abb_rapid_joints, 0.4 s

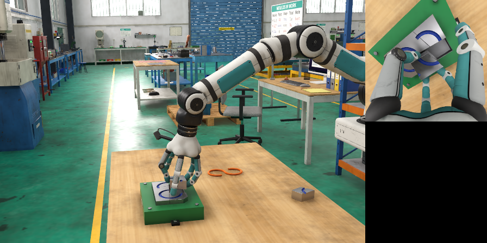R joints -8 54 65 -8 53 -168, 778 75 84, 16 -9 -98, -99 -1 -16, 48, tips 0 -33 147, 90 -29 145, 19 25 146, -19 25 147, -89 -29 145. Torso joints 669. Base. Camera 933 1227 520, -14 -97 -21, -99 15 -2
MoveAbsJ [-8.0,53.7,65.0,-7.7,52.6,-168.2], vmax, fine, tool0;
g_MoveTo 48.1;
Set_thumb [0.0,-32.8,147.2];
Set_index [89.5,-29.2,145.0];
Set_middle [19.2,25.3,146.2];
Set_ring [-18.9,25.3,146.8];
Set_little [-89.4,-29.3,144.8];
Set_torso [669.2];
Set_base [0.0,0.0,0.0];

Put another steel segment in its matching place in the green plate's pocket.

MoveAbsJ [-8.4,54.7,64.5,-8.1,52.7,-167.1], vmax, fine, tool0;
g_MoveTo 32.6;
Set_thumb [0.0,-12.4,138.2];
Set_index [89.2,-29.2,145.2];
Set_middle [21.5,10.6,141.2];
Set_ring [-19.0,8.7,141.3];
Set_little [-89.2,-29.4,144.9];
Set_base [0.1,0.0,0.0];
